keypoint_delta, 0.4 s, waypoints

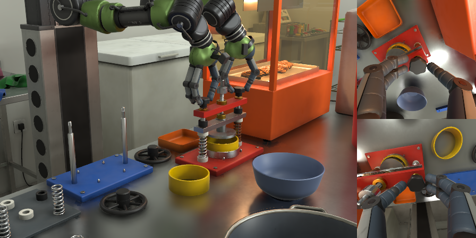R 65 286 1148, -1 100 0, -71 -1 -71, 37, tips 0 -28 145, 12 25 146, -12 26 146. L 175 288 1277, -1 100 0, 96 1 27, 35, tips 0 29 145, 12 -24 146, -12 -24 146. Base. Camera 488, 0 29 96, 100 0 0

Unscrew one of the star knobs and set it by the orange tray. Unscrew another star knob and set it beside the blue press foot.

R501500500509499452493500549t500504500i500496500m500495500 L502499500481499455522500541t500491498i500507498m500507498 B500500500
